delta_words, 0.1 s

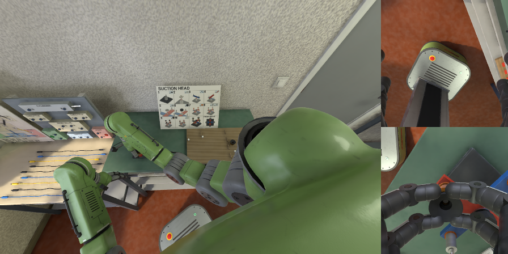R -291 646 331, 0 100 0, -68 0 73, 3, tips 18 -10 129, 18 9 130, -18 13 130, -18 -8 130. L -385 676 144, 0 100 0, 44 0 90, 126, tips 18 74 147, 18 -74 147, -18 -74 147, -18 74 147. Base. Head -35 52. Camera 745, 0 79 62, 100 0 0

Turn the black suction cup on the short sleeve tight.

R up 4 away 1 cw 7 close 3t500505498i500491495m500490495r500507496 L right 1 tipaway 0 B500500500
